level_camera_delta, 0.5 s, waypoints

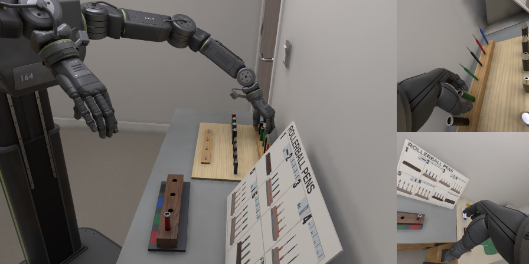R -187 267 543, 0 100 0, 81 0 -58, 81, tips 13 -10 103, 18 89 104, 3 90 105, -11 90 102, -24 88 86. L 243 543 1058, 0 100 0, -72 0 69, 24, tips 12 -21 104, 20 -57 105, 5 -58 106, -9 -34 55, -18 -33 50. Base. Camera 616, 1 46 89, 100 -2 0

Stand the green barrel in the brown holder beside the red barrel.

R500500500500500500500 L501500499500500500488t500493500i500506500m500508499l501500499 B500500500
